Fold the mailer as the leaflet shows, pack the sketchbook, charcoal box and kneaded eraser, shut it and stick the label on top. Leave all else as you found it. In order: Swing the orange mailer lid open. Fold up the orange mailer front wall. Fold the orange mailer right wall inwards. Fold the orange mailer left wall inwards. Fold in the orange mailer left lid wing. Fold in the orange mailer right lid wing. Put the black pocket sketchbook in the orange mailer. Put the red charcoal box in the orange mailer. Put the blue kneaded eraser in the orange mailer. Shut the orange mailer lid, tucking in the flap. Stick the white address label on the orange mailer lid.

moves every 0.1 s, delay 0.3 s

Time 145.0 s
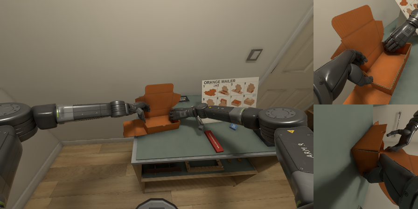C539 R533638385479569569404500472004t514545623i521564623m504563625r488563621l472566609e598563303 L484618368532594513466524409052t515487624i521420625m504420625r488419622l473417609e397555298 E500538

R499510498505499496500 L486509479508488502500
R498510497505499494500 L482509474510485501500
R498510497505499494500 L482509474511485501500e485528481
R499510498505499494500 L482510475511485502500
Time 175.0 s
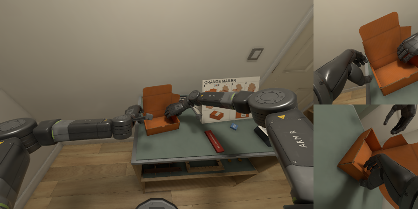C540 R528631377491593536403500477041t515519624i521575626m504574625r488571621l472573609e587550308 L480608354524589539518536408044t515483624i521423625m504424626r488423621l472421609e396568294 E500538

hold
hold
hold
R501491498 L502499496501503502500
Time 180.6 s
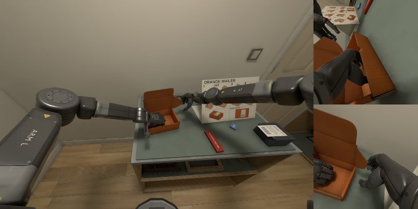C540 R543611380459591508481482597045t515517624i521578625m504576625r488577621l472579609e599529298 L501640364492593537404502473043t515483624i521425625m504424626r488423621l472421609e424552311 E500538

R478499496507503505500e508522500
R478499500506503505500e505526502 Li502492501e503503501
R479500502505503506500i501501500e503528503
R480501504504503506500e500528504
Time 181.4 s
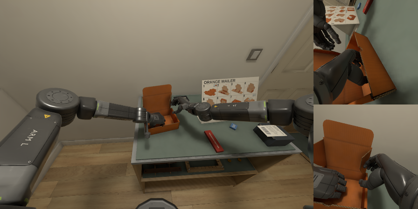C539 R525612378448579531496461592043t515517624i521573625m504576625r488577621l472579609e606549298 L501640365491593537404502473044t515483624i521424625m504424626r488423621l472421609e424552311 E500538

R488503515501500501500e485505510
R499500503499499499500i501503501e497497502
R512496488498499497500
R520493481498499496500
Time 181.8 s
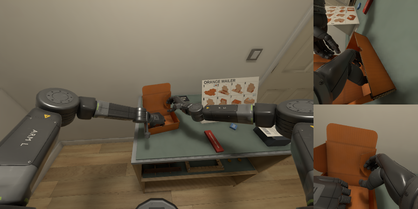C539 R520613383445576534499459591044t515517624i521576625m504576625r488577621l472579609e603554300 L501640365491593537404502473044t515483624i521424625m504424626r488423621l472421609e424552311 E500538

R524492483498498496500i500501500
R527493489496497495500
R528492495495497495500i499500500
R529490500496497495500i499499500
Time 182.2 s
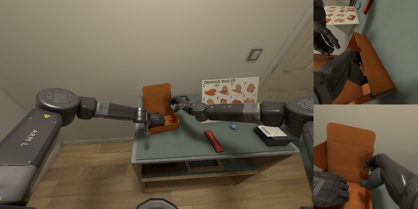C539 R525612379447579531496461592045t515517624i522577626m504576625r488577621l472579609e605550299 L501640365491593537404502473044t515483624i521424626m504424626r488423621l472421609e424552311 E500538

R530490503497498495500
R520492503 Li502492500
hold
R501500500499500499500
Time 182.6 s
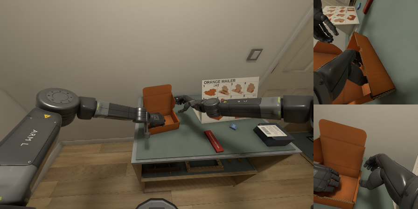C539 R540608377453585524489468594044t515517624i521577626m504576625r488577621l472579609e611538292 L501640365491593537404502473044t515483624i521424626m504424626r488423621l472421609e424552311 E500538

Li502492501
hold
hold
hold
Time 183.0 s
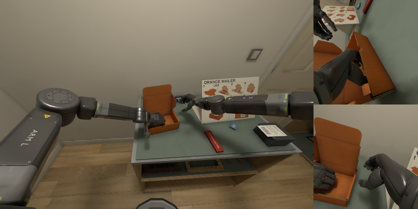C539 R542607377454586523488469594044t515517624i521577626m504576625r488577621l472579609e611536292 L501640365491593537404502473044t515483624i521423625m504424626r488423621l472421609e424552311 E500538

R499499500
R498500500
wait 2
Li501493502
hold
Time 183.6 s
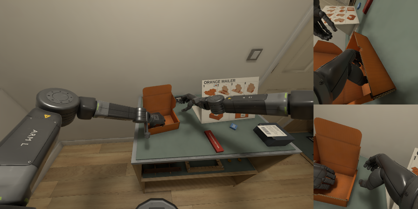C539 R541607377454586522488469594044t515517624i521577626m504576625r488577621l472579609e611536292 L501640365491593537404502473044t515483624i521423625m504424626r488423621l472421609e424552311 E500538

L499500498
L499487497
L501473497
L501465496i500503499
L500465494i499506499e495477496
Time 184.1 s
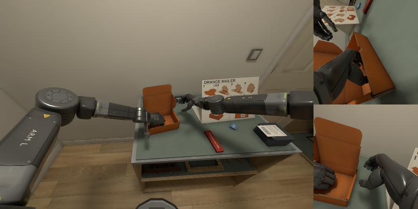C540 R541608377454586522488469594044t515517624i521577626m504576625r488577621l472579609e611536292 L501639364491593536404501473046t515483624i522420627m504424626r488423621l472421609e424552311 E500538

R499498498 L500465495i499506499e493480495
L495472491499496499500e488485494
L485485481499489496500
L476495475499485493500
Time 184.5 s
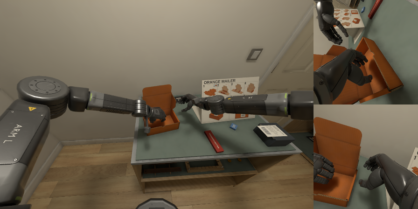C540 R541608377454586522488469594044t515517624i521577626m504576625r488577621l472579609e611536291 L501625363490593536404500473045t515483624i521422626m504424626r488423621l472421609e422542310 E500538

L467497476498483492500
L464497480498482492500
L463497482498482493500
L462498483498482493500e465511476
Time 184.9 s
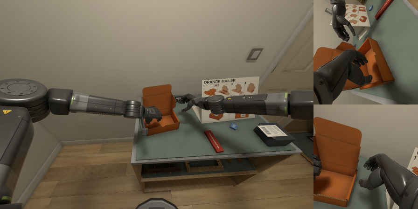C540 R541607377454586522488469594044t515517624i521577626m504576625r488577621l472579609e611536291 L492619353491594532411507454044t515483624i521424626m504424626r488423621l472421609e406544303 E500538

L463497484498483493500
L462498484498483493500
L462498485498483493500
L462497485498482493500
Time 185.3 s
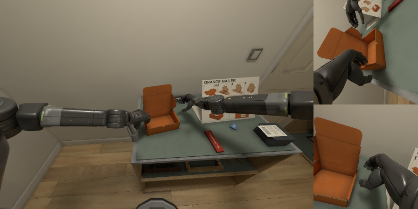C540 R541607377454586522488469594044t515517624i521577626m504576625r488577621l472579609e611536291 L476618346494596528428515432044t515483624i521424626m504424626r488423621l472421609e390549292 E500538

L462497485498482493500
L462498486498483493500
L462498486498483493500e479501465
L462497486498483493500
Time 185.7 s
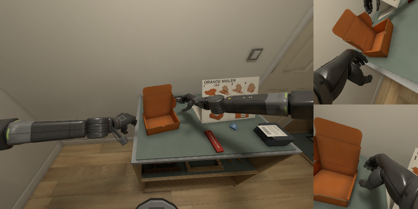C540 R541607377454586522488469594044t515517624i521577626m504576625r488577621l472579609e611536291 L460617340498597524451520415044t515483624i521424626m504424626r488423621l472421609e378554278 E500538

L461497486498482493500
L469498488499486495500
L485498494499493498500
L497499498
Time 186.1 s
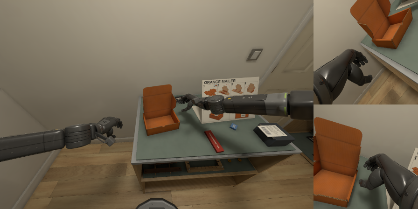C540 R541607377454586522488469594044t515517624i521577626m504576625r488577621l472579609e611536292 L445617335502598521474521406044t515483624i521424626m504424626r488423621l472421609e371555266 E500538

L501499500500500500500
hold
hold
hold
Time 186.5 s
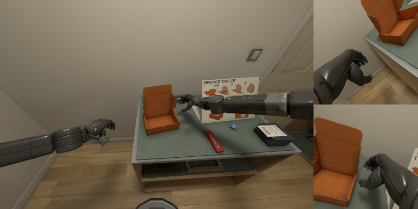C540 R541608377454586522488469594044t515517624i521577626m504576625r488577621l472579609e611536292 L439616332503598521484521404044t515483624i521424626m504424626r488423621l472421609e368555258 E500538

hold
hold
L500499499
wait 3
B500494496
B500483488
B500470479
L507497499 B499458471
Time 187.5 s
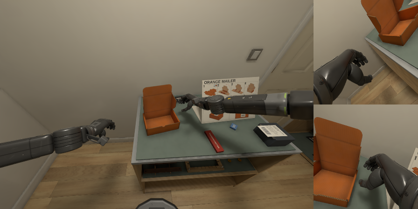C539 R541607377454586522488469594044t515517624i521577626m504576625r488577621l472579609e612536291 L439616332504598521484521404044t515483624i521424626m504424626r488423621l472421609e369555258 E500538

B498449464
B498443460
B498440458
B498440458
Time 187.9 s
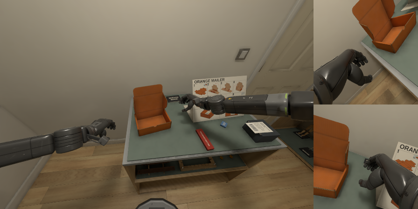C540 R543608377454586522488469594044t515517624i521577626m504576625r488577621l472579609e617536289 L440616332504598521484521404044t515483624i521424626m504424626r488423621l472421609e373555260 E500538

B498444460
B498450464
B499459470
B499470478
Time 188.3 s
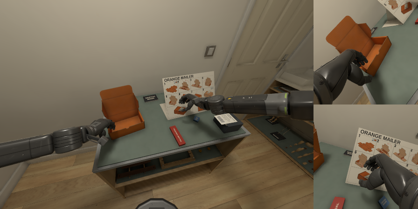C540 R541608377454586522488469594044t515517624i521577626m504576625r488577621l472579609e615536290 L439616332503598521484521404044t515483624i521424626m504424626r488423621l472421609e371555259 E500538

B500482487
B501493495
B507494494
B515486486
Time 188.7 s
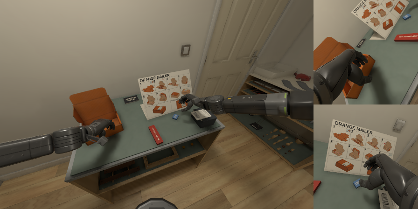C540 R540608377453586522488469594044t515517624i521577626m504576625r488577621l472579609e609536292 L438616332503598521484521404044t515483624i521424626m504424626r488423621l472421609e366555257 E500538

B524476476
R509504504500500501500 B532467469
B538461464
B542457460
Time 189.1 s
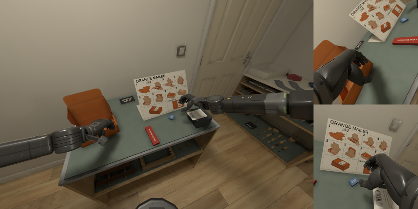C539 R542606378455586523488469594044t515517624i521577626m504576625r488577621l472579609e616536294 L440616333504598521484522404044t515483624i521424626m504424626r488423621l472421609e373555263 E500538

B543456458
B542457458
B539460461
B534465466
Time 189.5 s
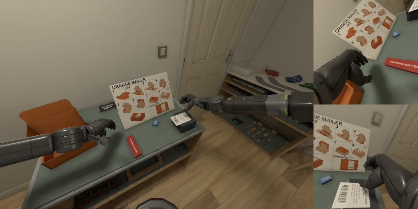C540 R542608377454586523488469594044t515517624i521577626m504576625r488577621l472579609e612537291 L439616332503598521483521404044t515483624i521424626m504424626r488423621l472421609e368555258 E500538

B527471473
B520479480
B511489489
hold
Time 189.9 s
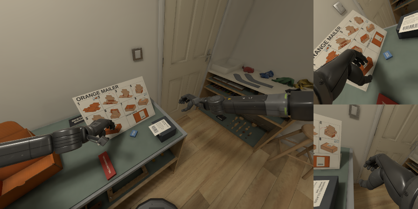C540 R541608376454586523488469594044t515517624i521577626m504576625r488577621l472579609e611536290 L439616332503598521484521404044t515483624i521424626m504424626r488423621l472421609e367555256 E500538

hold
hold
hold
hold
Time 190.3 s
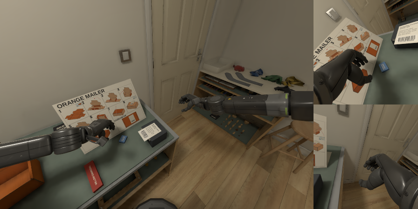C540 R541607376454586523488469594044t515517624i521577626m504576625r488577621l472579609e610536291 L438616331503598521484521404044t515483624i521424626m504424626r488423621l472421609e366555256 E500538

hold
hold
hold
hold
